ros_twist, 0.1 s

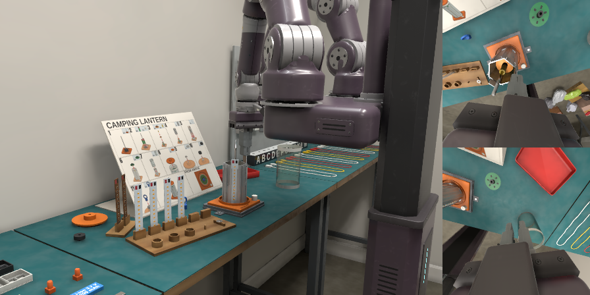R 389 -297 217, -1 1 -100, 50 -87 -1, 14. L 329 -74 174, 0 1 -100, -49 -87 -1, 0. Base. Camera -304 978 407, 56 -81 -18, -82 -57 2

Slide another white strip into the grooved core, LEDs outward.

right_twist: {linear: {x: 0.000, y: 0.000, z: 0.000}, angular: {x: 0.00, y: 0.00, z: 0.00}}
right_gripper: {position: 0.014}
left_twist: {linear: {x: 0.003, y: -0.001, z: -0.056}, angular: {x: 0.00, y: 0.00, z: 0.00}}
left_gripper: {position: 0.000}
cmd_vel: {linear: {x: 0.000, y: 0.000}, angular: {z: 0.00}}
